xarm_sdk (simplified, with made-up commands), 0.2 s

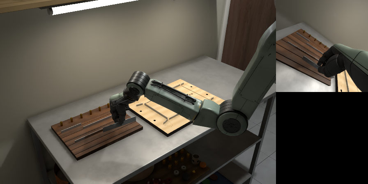R 556 279 85, 0 0 -100, 100 -4 0, 0, tips 19 47 148, 31 64 150, 8 65 149, -13 52 67. Camera -299 771 798, 71 -49 -50, -57 -82 -1
arm.set_servo_cartesian([556.2, 279.0, 85.0, -179.8, 0.2, 87.7])
arm.set_gripper_position(0)
arm.move_thumb(19.2, 47.5, 148.2)
arm.move_index(31.0, 63.6, 149.7)
arm.move_middle(7.8, 64.7, 149.1)
arm.move_ring(-13.5, 51.6, 67.4)

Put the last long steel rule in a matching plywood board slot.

arm.set_servo_cartesian([562.1, 243.2, 86.9, -180.0, 0.9, 79.2])
arm.set_gripper_position(4)
arm.move_thumb(21.1, 58.6, 145.3)
arm.move_index(29.1, 59.1, 148.2)
arm.move_middle(7.3, 61.5, 147.6)
